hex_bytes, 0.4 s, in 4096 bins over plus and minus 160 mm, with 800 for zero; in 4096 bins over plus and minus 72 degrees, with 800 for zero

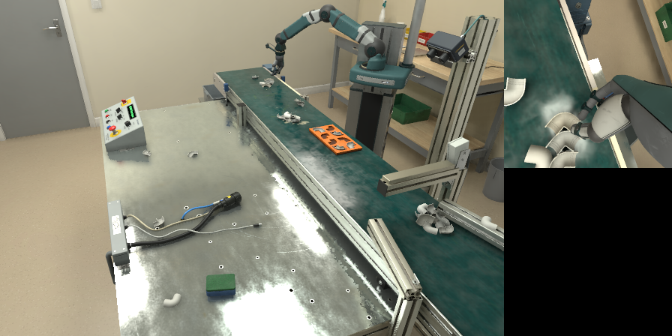R 143 837 2498, -41 80 -44, 51 60 61, 3, tips 18 24 125, 21 44 118, 5 40 64. Base. Camera 1774, 0 53 85, 100 0 0

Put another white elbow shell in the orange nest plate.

8368AE8FC7FC7F6809F74800800800800800800800800800800800800
